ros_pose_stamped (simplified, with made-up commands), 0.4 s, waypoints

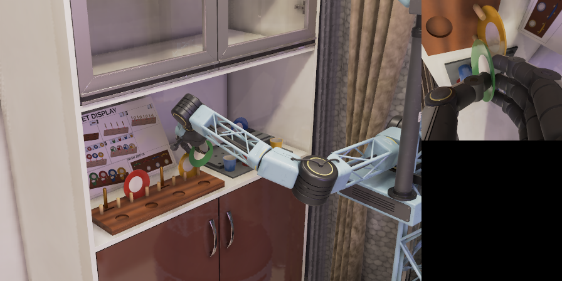R 601 518 163, 49 -48 -73, 87 19 46, 0, tips 0 -11 175, 30 7 177, 0 11 178, -30 8 177. Camera -949 1700 970, 72 -58 -37, -63 -77 -1
pose: {position: {x: 0.6008, y: 0.5181, z: 0.1627}, orientation: {x: 0.636, y: 0.678, z: -0.007, w: 0.370}}
gripper: {position: 0.0000}
thumb: {thumb_x: 0.0000, thumb_y: -0.0106, thumb_z: 0.1751}
index: {index_x: 0.0303, index_y: 0.0074, index_z: 0.1768}
middle: {middle_x: 0.0000, middle_y: 0.0105, middle_z: 0.1780}
ring: {ring_x: -0.0303, ring_y: 0.0078, ring_z: 0.1770}

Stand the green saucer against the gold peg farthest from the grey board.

pose: {position: {x: 0.5725, y: 0.6689, z: 0.1556}, orientation: {x: 0.676, y: 0.667, z: 0.100, w: 0.298}}
thumb: {thumb_x: 0.0000, thumb_y: 0.0077, thumb_z: 0.1654}
index: {index_x: 0.0303, index_y: -0.0011, index_z: 0.1736}
middle: {middle_x: 0.0000, middle_y: -0.0032, middle_z: 0.1722}
ring: {ring_x: -0.0303, ring_y: -0.0011, ring_z: 0.1730}
